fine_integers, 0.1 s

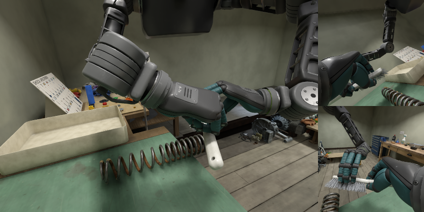R 531 -76 1019, -38 35 -86, 47 87 15, 5, tips 14 34 125, 24 55 126, 6 54 125, -10 40 65. L 455 -58 1024, -25 -78 -58, 13 56 -82, 17, tips 15 -29 124, 21 -59 126, 4 -62 125, -13 -59 122. Base. Camera 810 -206 1182, -93 11 -35, 14 99 -7
53086,-7617,101912,-5914,-25836,-3617,523,1428,3415,12497,2368,5470,12602,645,5407,12532,-1014,3999,6464,45467,-5800,102374,-3505,-26309,13573,1666,1510,-2882,12442,2094,-5918,12621,399,-6178,12538,-1268,-5892,12209,0,0,0

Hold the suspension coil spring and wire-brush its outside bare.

53066,-7599,101960,-5910,-25825,-3613,0,1509,3667,12422,2389,5323,12489,641,5381,12530,-1012,4004,6476,45473,-5791,102359,-3506,-26314,13569,1016,1510,-3390,12442,2091,-5904,12509,399,-5677,12539,-1269,-5296,12161,0,-1,-2
